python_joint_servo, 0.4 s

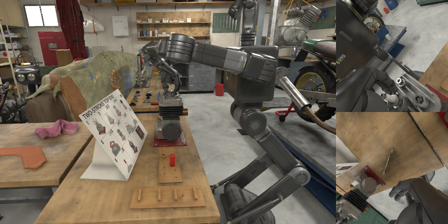R joints 102 71 -108 82 -33 88 -100, 412 -304 263, -26 97 0, 2 1 -100, 66, tips 15 6 124, 24 87 125, 6 88 126, -10 40 66, -21 39 59. L joints 107 11 -99 79 135 -110 -125, 381 35 267, 0 0 -100, 96 -28 0, 29, tips 15 -25 124, 24 -68 126, 6 -69 125, -10 -40 65, -22 -40 58. Torso joints 295. Base. Camera 364 1035 499, 3 -94 -33, -100 -3 -2
right.servo_j([1.775, 1.237, -1.877, 1.426, -0.574, 1.544, -1.753])
right.gripper.move(0.066)
right.move_thumb(0.015, 0.006, 0.124)
right.move_index(0.024, 0.087, 0.125)
right.move_middle(0.006, 0.088, 0.126)
right.move_ring(-0.010, 0.040, 0.066)
right.move_little(-0.021, 0.039, 0.059)
left.servo_j([1.863, 0.187, -1.726, 1.372, 2.352, -1.916, -2.187])
left.gripper.move(0.029)
left.move_thumb(0.015, -0.025, 0.124)
left.move_index(0.024, -0.068, 0.126)
left.move_middle(0.006, -0.069, 0.125)
left.move_ring(-0.010, -0.040, 0.065)
left.move_little(-0.022, -0.040, 0.058)
torso.move(0.295)
base.move(0.000, 0.000, 0.000)

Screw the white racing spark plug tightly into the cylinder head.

right.servo_j([1.778, 1.239, -1.877, 1.427, -0.574, 1.546, -1.752])
right.move_thumb(0.014, 0.006, 0.125)
right.move_middle(0.006, 0.088, 0.125)
right.move_ring(-0.010, 0.040, 0.065)
left.servo_j([1.910, 0.442, -1.783, 1.563, 2.487, -1.420, -1.496])
left.move_middle(0.006, -0.068, 0.126)
left.move_ring(-0.010, -0.041, 0.066)
left.move_little(-0.021, -0.040, 0.059)
torso.move(0.294)
